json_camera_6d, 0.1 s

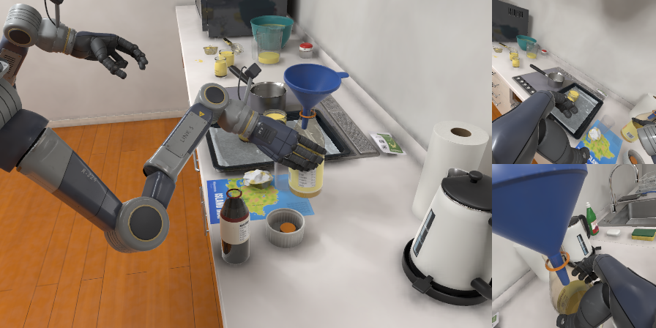R 138 -42 937, 69 22 69, 55 46 -70, 70, tips 15 5 124, 21 89 125, 3 91 125, -13 89 122, -28 86 110. L -266 -224 975, 75 66 3, -42 51 -75, 59, tips 15 -10 124, 23 -84 125, 6 -84 125, -10 -41 66, -22 -39 59. Camera 678, -1 -83 -55
{"right": {"position": [0.138, -0.042, 0.937], "rotation": [0.467, -0.862, -0.198, 0.551, 0.459, -0.697], "gripper": 0.070, "thumb": [0.015, 0.005, 0.124], "index": [0.021, 0.089, 0.125], "middle": [0.003, 0.091, 0.125], "ring": [-0.013, 0.089, 0.122], "little": [-0.028, 0.086, 0.110]}, "left": {"position": [-0.266, -0.224, 0.975], "rotation": [0.513, -0.552, -0.657, -0.421, 0.505, -0.753], "gripper": 0.059, "thumb": [0.015, -0.010, 0.124], "index": [0.023, -0.084, 0.125], "middle": [0.006, -0.084, 0.125], "ring": [-0.010, -0.041, 0.066], "little": [-0.022, -0.039, 0.059]}}

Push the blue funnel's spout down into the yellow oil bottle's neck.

{"right": {"position": [0.174, -0.042, 0.946], "rotation": [0.486, -0.841, -0.235, 0.476, 0.481, -0.736], "gripper": 0.054, "thumb": [0.017, 0.043, 0.118], "index": [0.021, 0.069, 0.124], "middle": [0.005, 0.079, 0.124], "ring": [-0.012, 0.085, 0.122], "little": [-0.028, 0.086, 0.110]}, "left": {"position": [-0.266, -0.224, 0.975], "rotation": [0.513, -0.552, -0.657, -0.421, 0.505, -0.753], "gripper": 0.059, "thumb": [0.015, -0.010, 0.124], "index": [0.023, -0.084, 0.125], "middle": [0.006, -0.084, 0.125], "ring": [-0.010, -0.041, 0.066], "little": [-0.021, -0.039, 0.059]}}
